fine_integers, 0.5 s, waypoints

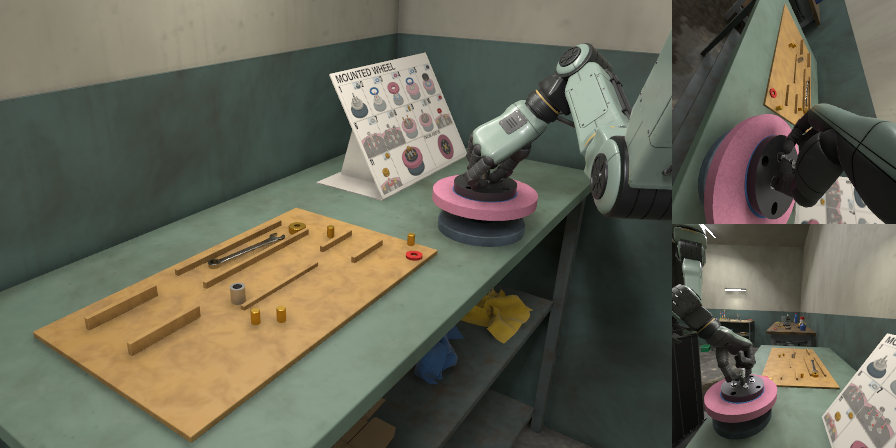R 598 -280 103, 46 -17 -87, 19 98 -9, 2, tips 19 41 130, 25 70 131, 8 54 75, -14 51 68. Base. Camera -116 556 493, 75 -52 -41, -57 -83 0
59788,-28018,10292,2291,26282,-1841,191,1883,4123,12986,2458,7017,13103,790,5430,7548,-1369,5144,6757,0,0,0

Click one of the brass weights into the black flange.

59774,-27989,10268,2232,26351,-1817,581,2204,3834,12866,2361,7394,13093,790,5198,8783,-1362,4870,7902,-29,0,-2
